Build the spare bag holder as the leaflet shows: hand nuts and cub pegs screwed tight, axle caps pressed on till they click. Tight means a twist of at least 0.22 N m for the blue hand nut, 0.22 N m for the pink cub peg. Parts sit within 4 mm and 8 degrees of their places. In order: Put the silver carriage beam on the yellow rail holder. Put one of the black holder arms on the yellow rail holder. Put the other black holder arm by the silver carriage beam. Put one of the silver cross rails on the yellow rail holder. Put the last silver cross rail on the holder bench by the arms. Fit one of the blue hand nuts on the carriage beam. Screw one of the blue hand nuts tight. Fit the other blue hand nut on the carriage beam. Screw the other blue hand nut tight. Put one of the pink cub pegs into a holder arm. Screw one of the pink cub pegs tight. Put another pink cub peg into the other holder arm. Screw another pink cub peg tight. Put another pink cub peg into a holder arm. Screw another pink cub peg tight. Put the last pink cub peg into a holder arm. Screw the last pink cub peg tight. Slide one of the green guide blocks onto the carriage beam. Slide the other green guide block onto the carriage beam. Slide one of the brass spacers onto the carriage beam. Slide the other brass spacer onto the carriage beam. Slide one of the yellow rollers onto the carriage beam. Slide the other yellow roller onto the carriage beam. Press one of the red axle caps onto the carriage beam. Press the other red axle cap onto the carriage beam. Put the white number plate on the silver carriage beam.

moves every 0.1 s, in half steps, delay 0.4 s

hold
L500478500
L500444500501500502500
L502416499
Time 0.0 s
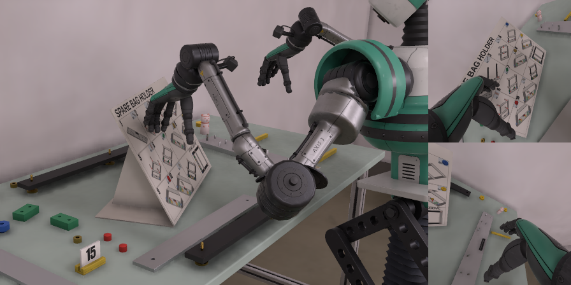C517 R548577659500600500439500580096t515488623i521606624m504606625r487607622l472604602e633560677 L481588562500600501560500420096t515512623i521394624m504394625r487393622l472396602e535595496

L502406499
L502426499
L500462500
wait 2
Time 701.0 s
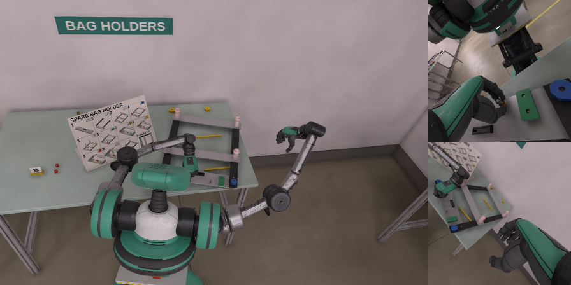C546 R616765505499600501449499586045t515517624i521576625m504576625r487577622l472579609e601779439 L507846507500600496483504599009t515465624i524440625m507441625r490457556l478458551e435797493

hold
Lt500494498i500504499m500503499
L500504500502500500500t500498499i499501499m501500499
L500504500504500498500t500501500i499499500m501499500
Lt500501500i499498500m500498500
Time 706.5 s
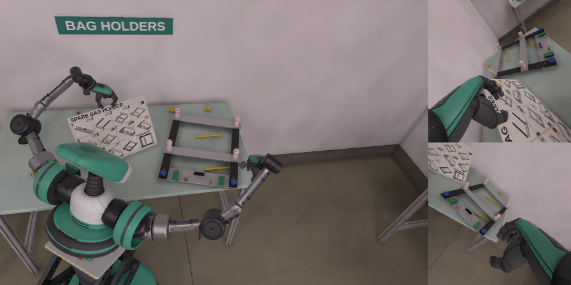C546 R571765457500600501489499599045t515517624i521576625m504576625r487577622l472579609e534779404 L402773558500600500408500462034t514477624i523429625m507428625r490460566l478461559e321773512

B499517487
hold
hold
hold
hold
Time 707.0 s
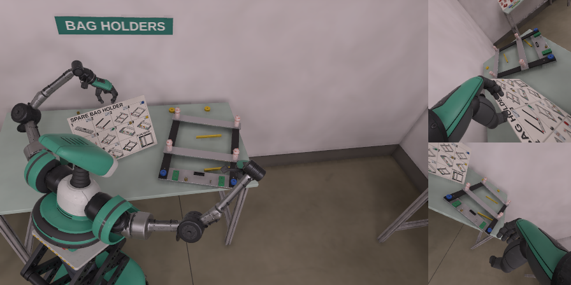C546 R558765450500600501499499600045t515517624i521576625m504576625r487577622l472579609e514779400 L400774567500600500404500471034t514477624i523429625m507428625r490460566l478461559e315773530

hold
hold
hold
hold
L488510511500488500500
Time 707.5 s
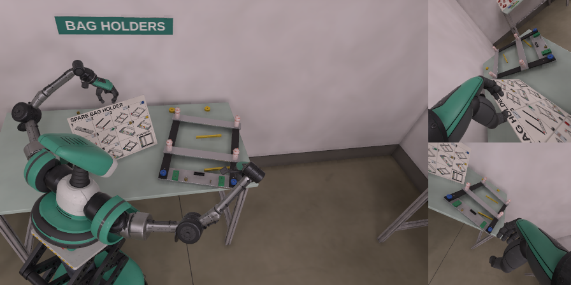C546 R558765449500600501499499600045t515517624i521576625m504576625r487577622l472579609e512779399 L400773567500600500404500472034t514477624i523429625m507428625r490460566l478461559e314773532

L470524527500472500500
L447542546500452500500
L433554558500438500500
L426560565500430500500
L424560566500428500500
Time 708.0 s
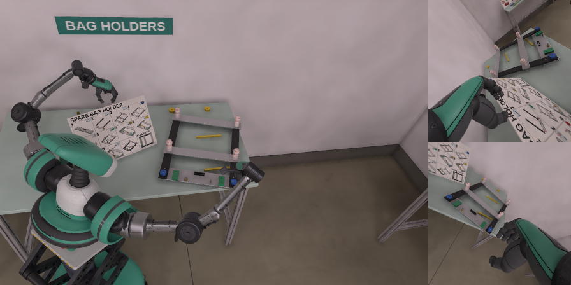C546 R558765449500600501499499600045t515517624i521576625m504576625r487577622l472579609e512779399 L399775568500600500406500466034t514477624i523429625m507428625r490460566l478461559e313773532

L424560566501428502500
L425560568501428502500
L425562568501430502500
L425562568501430502500
L424562566501428502500
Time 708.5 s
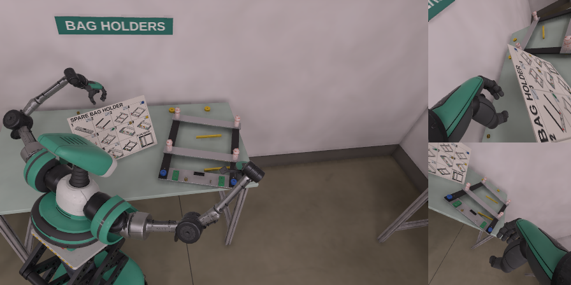C546 R558765449500600501499499600045t515517624i521576625m504576625r487577622l472579609e512779399 L380790586500600499444500417034t514477624i523429625m507428625r490460566l478461559e302784527

L426560565501428502500e504504502
L425562568500428500500e512496507
L425560568500428500500
L425562568501428502500
L427562567501428502500
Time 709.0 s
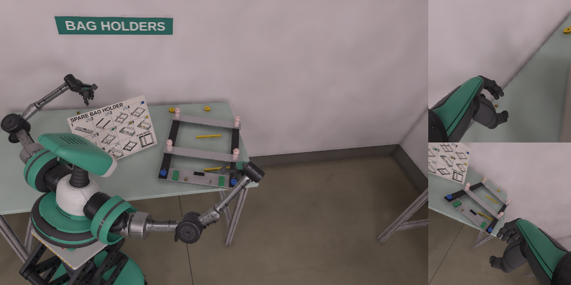C546 R558765449500600501499499600045t515517624i521576625m504576625r487577622l472579609e512779399 L363804601500600499497499400034t514477624i523429625m507428625r490460566l478461559e300788525

L428566566501430502500
L431568562501434502500
L444570550501446502500
L461566536501462502500e541500525
L479556519501480502500e525502515
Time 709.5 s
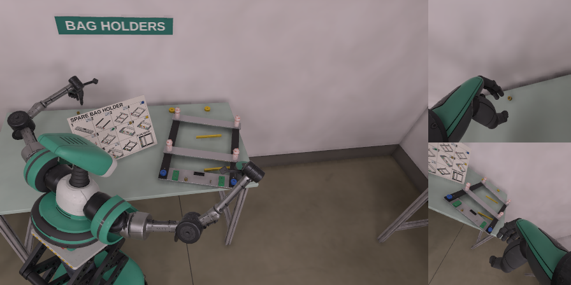C546 R558765449500600501499499600045t515517624i521576625m504576625r487577622l472579609e512779399 L342822621502600499561498421034t514477624i523428625m507428625r490460566l478461559e307787531

L493542507e509508506
L500530500500498500500
L500516500
L500506500
hold
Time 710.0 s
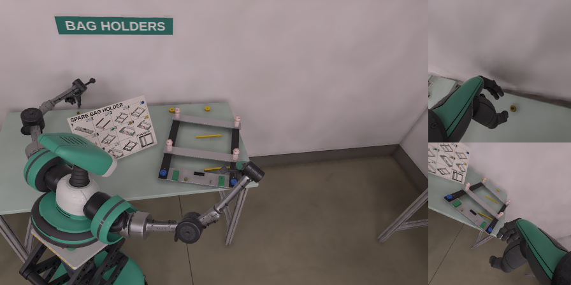C546 R558765449500600501499499600045t515517624i521576625m504576625r487577622l472579609e512779399 L334838629501600499582498442034t514477624i523428625m507428625r490460566l478461559e316788537

hold
L500500500
hold
hold
L501514497
L501530497503500501500
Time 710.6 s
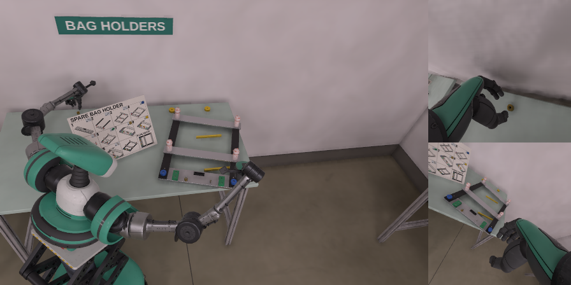C546 R558765449500600501499499600045t515517624i521576625m504576625r487577622l472579609e512779400 L334841629501600499582498443034t514477624i523428625m507428625r490460566l478461559e316789537

L501542497
L499544498
L499534498
L500522500
L500510500
L500504500
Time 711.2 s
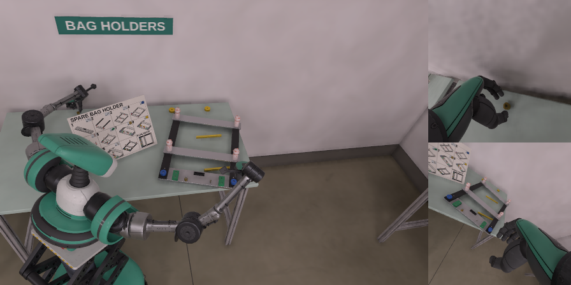C546 R558765449500600501499499600045t515517624i521576625m504576625r487577622l472579609e512779400 L334847628501600500582499443034t514477624i523428625m507428625r490460566l478461559e315790537

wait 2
Lt501496500i500505500m500505500
Lt501490500i500511500m500511500
Lt500490500i500512500m500511500
Lt500490500i500506500
Lt500498500i500505500m500505500
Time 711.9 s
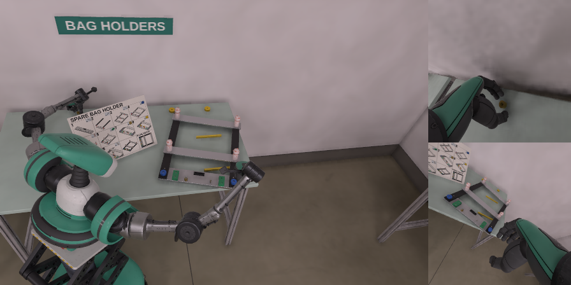C546 R558765449500600501499499600045t515517624i521576625m504576625r487577622l472579609e512779400 L334852628501600500582499443034t514477624i523428625m507428625r490460566l478461559e315792537

Lt500502500i500502500m500501500
Lt501498499i499504499m500503499r500499499l500500499
Lt501491497i499504498m499503498r500500497l501500497
Lt501489497m499504498r500500497
Lt501491498i500504499r500500497l501499497
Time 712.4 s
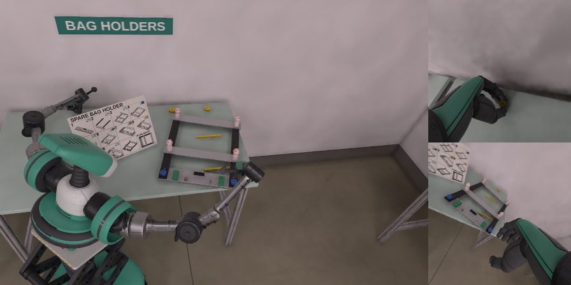C546 R558765449500600501499499600045t515517624i521576625m504576625r487577622l472579609e512779400 L334851628501600500582499443012t515467624i524440626m507440626r490460566l478461559e315792537

Lt500494499m500503499r500500497l501499497
hold
Li499503499r500500497l500500498
L500496500t500494498l500500498
L500490500
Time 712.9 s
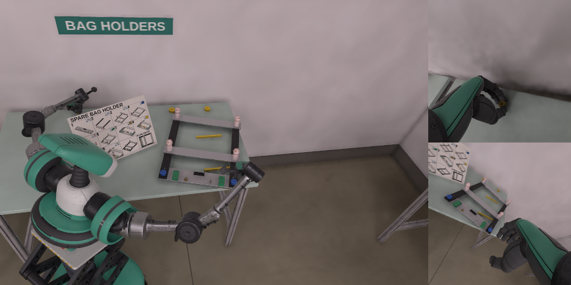C546 R558765449500600501499499600045t515517624i521576625m504576625r487577622l472579609e512779400 L334852628501600500582499443010t516466624i524442625m506441625r490460562l479461556e315792537

L500482500r500499498l500499498
L502474499
L507460496498504501500
L517446489500508500500r500498499l500499500
L533432478500514500500e482478488
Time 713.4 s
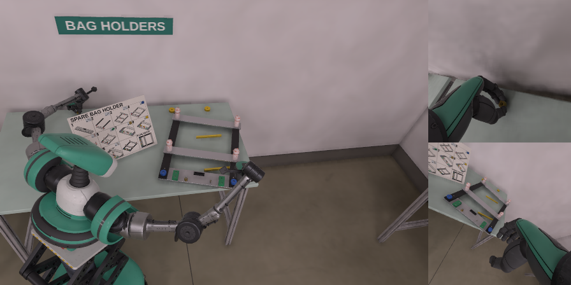C546 R558765449500600501499499600045t515517624i521576625m504576625r487577622l472579609e512779400 L334850628501600500582499443010t515466624i524442625m506441625r490460558l479460553e315792537

L551422465500520500500
L565416456498526501500t500493498i499504499m500504499
L572416453498530501500t500492498l500500499
L574420449499532498500t500491497i499505498m500505498r499499499
L574422449499532498500
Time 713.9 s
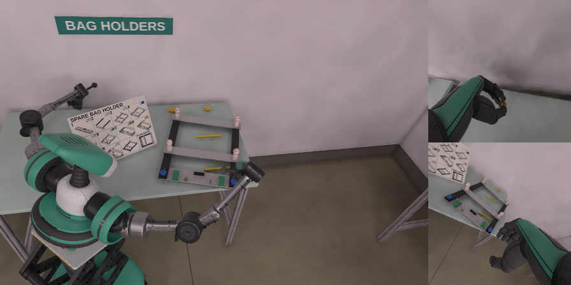C546 R558765449500600501499499600045t515517624i521576625m504576625r487577622l472579609e512779400 L337839626501600500579499438010t515466624i524442625m506441625r490458556l478458552e313789535

L576424448497532499500
L577424450498534501500e510472500
L577424450500534500500
L577422450499532498500
L577424450497532499500
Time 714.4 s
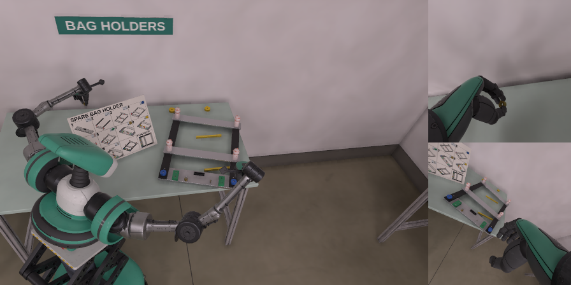C546 R558765449500600501499499600045t515517624i521576625m504576625r487577622l472579609e512779400 L355819614500600500560500420009t515466624i523443625m506441625r490457556l478458551e310785533

L577424450497532499500
L576424448500532500500
L576424448500532500500e531460503
L574422449500532500500e534456501
L574422449499532498500e540458502
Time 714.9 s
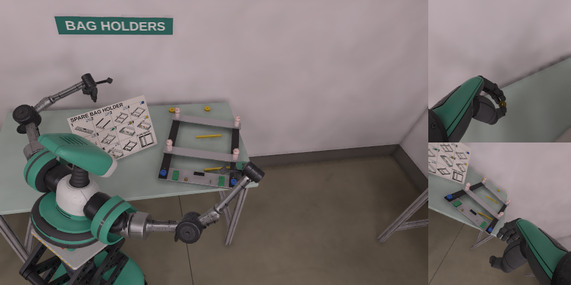C546 R558765449500600501499499600045t515517624i521576625m504576625r487577622l472579609e512779400 L376797600500600500532500405009t515466623i524443625m506441625r490457556l478458551e315777534

L576426451499532498500e544460501
L576424451500532500500
L565432456500528500500
L548452467500520500500
L526472482499512498500
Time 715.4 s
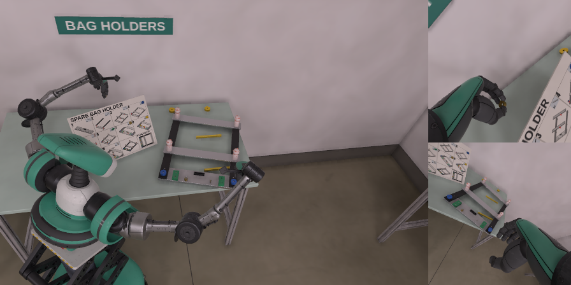C546 R558765449500600501499499600045t515517624i521576625m504576625r487577622l472579609e512779399 L393780587499600500507500400009t515466623i524443625m506441625r490457556l478458551e322768534

L510488493
hold
hold
hold
hold
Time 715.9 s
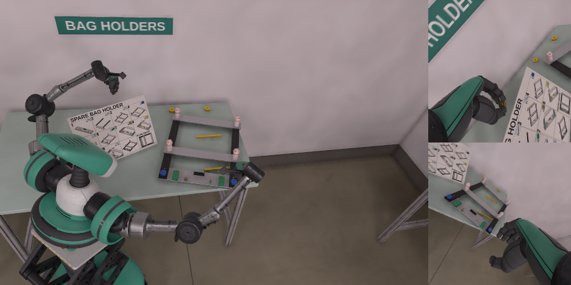C546 R558765449500600501499499600045t515517624i521576625m504576625r487577622l472579609e512779399 L408766578499600499486499401009t515466623i524443625m506441625r490457556l478458551e332761534

hold
L498500501
hold
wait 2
B501496500
B503484500
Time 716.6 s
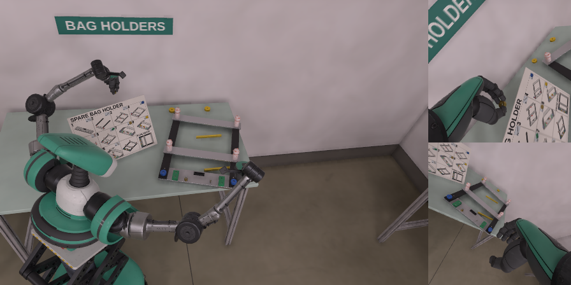C546 R558765449500600501499499600045t515517624i521576625m504576625r487577622l472579609e512779399 L408766578500600499485499401009t515466623i524443625m506441625r490457556l478458551e332761534

B506469501
B509455501
B511448501
B511449501
B509458501
B506472501
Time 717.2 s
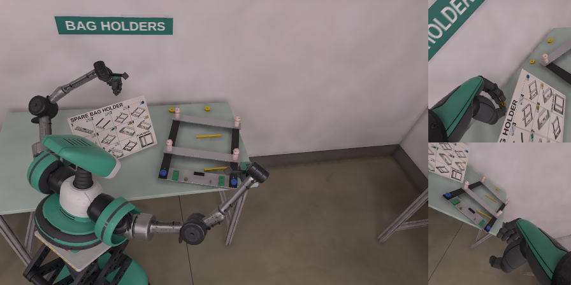C546 R567765445500600501499499600045t515517624i521576625m504576625r487577622l472579609e523779395 L417766574500600499486499401009t515466623i524443625m506441625r490457556l478458551e342761530

hold
hold
Lt500491498i499504499m500506497
hold
hold
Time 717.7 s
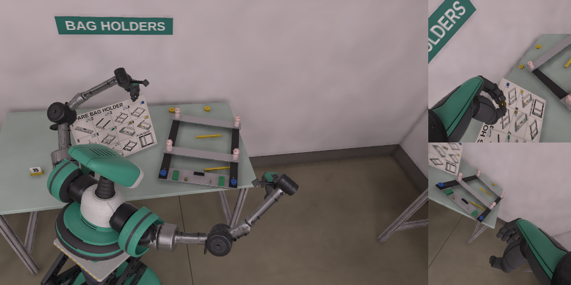C546 R586766438499600501499499600045t515517624i521576625m504576625r487577622l472579609e540779389 L435766566499600499486499401009t515466623i524443625m506441625r490457556l478458551e359761523

hold
hold
hold
L515508490500504500500
L536520478500510500500
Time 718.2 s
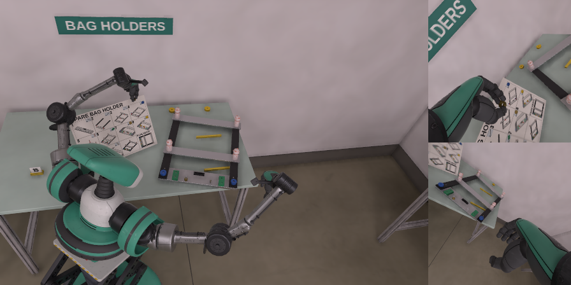C546 R585766438500600501499499600045t515517624i521576625m504576625r487577622l472579609e540779389 L434766567499600499486499401009t515466624i523443625m506442625r490457556l478458551e359761523

L562534463500516500500
L578542455500520500500
L586548449500524500500e533504509
L588550448500524500500e534504508
L587550446500524500500e539502508
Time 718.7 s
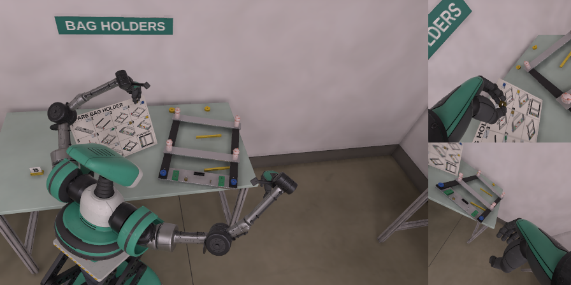C546 R585765439500600501499499600045t515517624i521576625m504576625r487577622l472579609e540779389 L439769564499600499482499402009t515466624i523443625m506442625r490457556l478458551e360761523

L587548446499524498500e543504507
L585548448499524498500e549508508
L585550448500524500500e552508506
L586546449500524500500e555506504
L586548449499524498500e557510503
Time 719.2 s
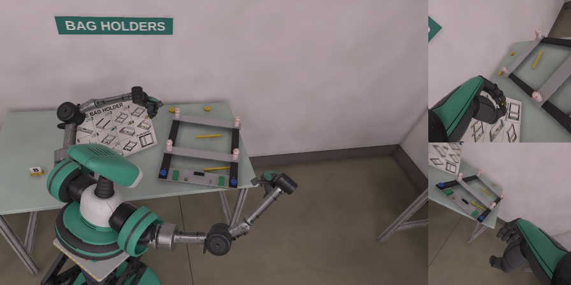C546 R585765439500600501499499600045t515517624i521576625m504576625r487577622l472579609e540779389 L460781551499600499462499407009t515466624i523443625m506442625r490457556l478458551e369762526

L585548448499524498500e560512500
L585552448501524497500e561514498
L586548449501524497500e566514494
L586548449499524498500e569520492
L585546448500524500500e569520488
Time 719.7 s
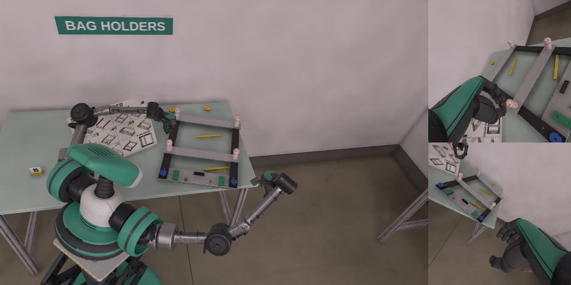C546 R585765438500600501499499600045t515517624i521576625m504576625r487577622l472579609e540778389 L482794537499600498443498418009t515466624i523443625m506442625r490457556l478458551e383764527

L585550448502522499500e571522484
L586548449501522497500e569520478
L586548449501524497500e570524475
L586552449501524497500e572530471
L586552449502524499500e573536465
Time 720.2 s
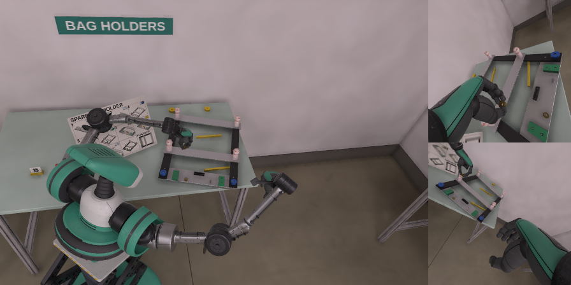C546 R585765439500600501499499600045t515517624i521576625m504576625r487577622l472579609e540779389 L506808522499600498426498433009t515466624i523443625m506442625r490457556l478458551e404769524

L583554451500522500500e570538460
L580556454499522498500e567538457
L565560461501518497500
L550560471501514497500
L527552487
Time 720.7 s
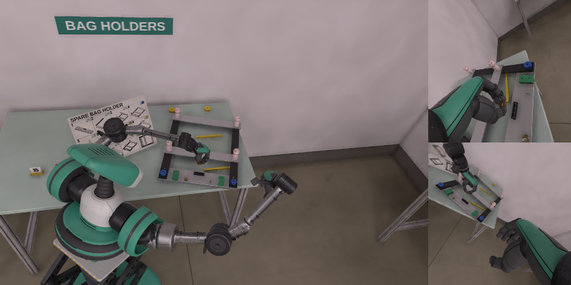C546 R585765439500600501499499600045t515517624i521576625m504576625r487577622l472579609e540779389 L526820510499600498415498448009t515466624i523443625m506442625r490457556l478458551e419775518

L509542496e507536500
L498528501e502528506
L498518501
hold
L500504500
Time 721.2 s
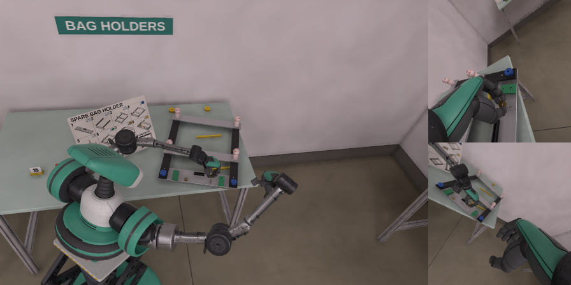C546 R585765439500600501499499600045t515517624i521576625m504576625r487577622l472579609e540779389 L539834502499600497409498458009t515466624i523443625m506442625r490457556l478458551e432784509

Lt500490497m500505498
hold
hold
hold
hold
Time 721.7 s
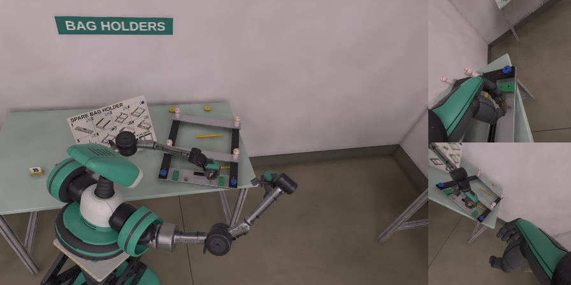C546 R585765438500600501499499600045t515517624i521576625m504576625r487577622l472579609e540779389 L539837502500600497409498458009t515466624i523443625m506442625r490457556l478458551e432788510

hold
L500498500
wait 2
L499498498
hold
L500500500502500499500
L498506501
L498508501502500499500
L498508501
L500506500
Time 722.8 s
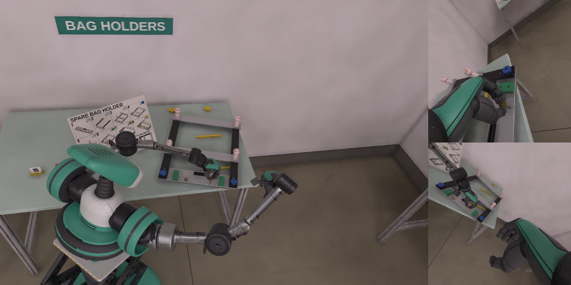C546 R585765439500600501499499600045t515517624i521576625m504576625r487577622l472579609e540779389 L539837501500600497409499458009t514466624i523443625m506442625r490457556l478458551e432788510

L500506500
L500506500
L500506500
L500506500
L500504500
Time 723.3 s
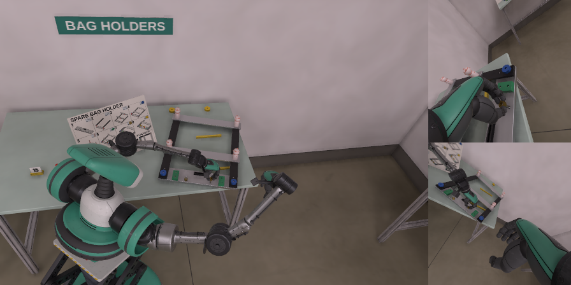C546 R585765439500600501499499600045t515517624i521576625m504576625r487577622l472579609e540779389 L539839502501600498409500458009t514466624i523443625m506442625r490457556l478458551e431789510

hold
hold
hold
L499506498
L500514500
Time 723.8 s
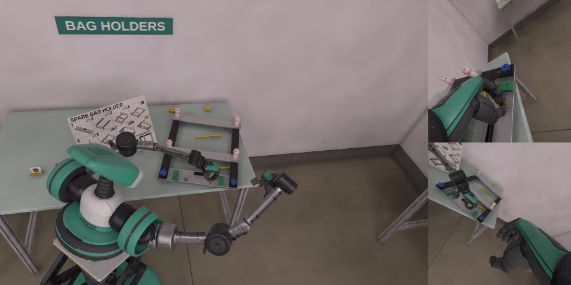C546 R585765439500600501499499600045t515517624i521576625m504576625r487577622l472579609e540779389 L539841502501600498409499458009t514466624i523443625m506441625r490457556l478458551e432790510

L500518500
L502516499
L501516497e498520501
L499516498e499526503
L500518500t502490497i499503499
L500516500
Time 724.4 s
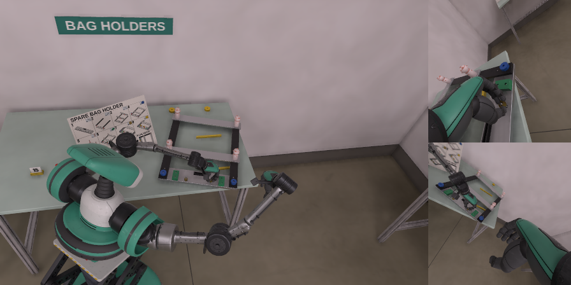C546 R585765439500600501499499600045t515517624i521576625m504576625r487577622l472579609e540779389 L539843502500600498409499458009t514466624i523443625m506441625r490457556l478458551e432791510

L500510500
L499504498
hold
hold
L502504499t501493498i500503499m500504498
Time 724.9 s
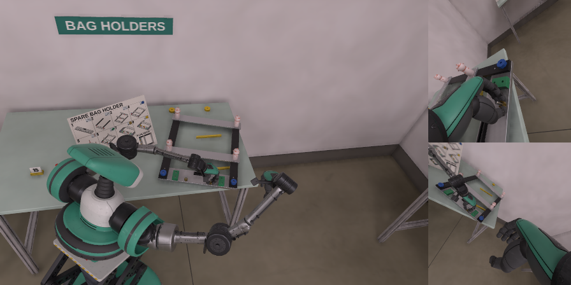C546 R585765439500600501499499600045t515517624i521576625m504576625r487577622l472579609e540779389 L539847502501600498409500458009t515466624i523443625m506441625r490457556l478458551e432795511

L502504499501500502500t500498499i500501499m500501499
L502502499t500501500i500499500m500499500
L502500499t500501500i500498500m500498500
L499486498t500502500i500498500m500498500
L497470499t500502500i500497500m500497500
L488448511500498500500t500505500i500493500m500494500r500501501l500501501
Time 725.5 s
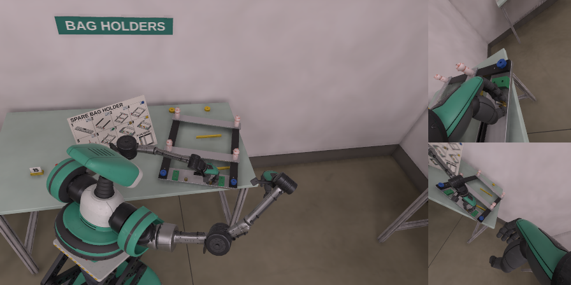C546 R585765439500600501499499600045t515517624i521576625m504576625r487577622l472579609e540779389 L539847502500600498409499458010t515467624i523442625m506441625r490457556l478458551e432796510

L475438524500494500500t501507500i500490500m500492500r500501502
L454438546500490500500r500502506l501502505e460466537
L441448556500486500500r500501504l501501504e451468542
L454468543r500501506l501502504
Lr500501505l501501503
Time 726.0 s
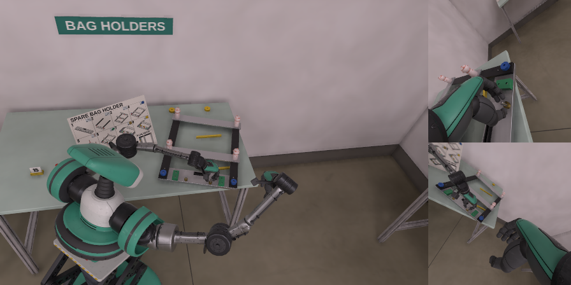C546 R585765438500600501499499600045t515517624i521576625m504576625r487577622l472579609e540779389 L537840503500600498410499457021t514472624i523436625m506435625r490458556l478459551e431793511

hold
Ll501500502
Lr500500501
Ll500500501
L482492517500494500500t500507500i500494500m500493500l500499501
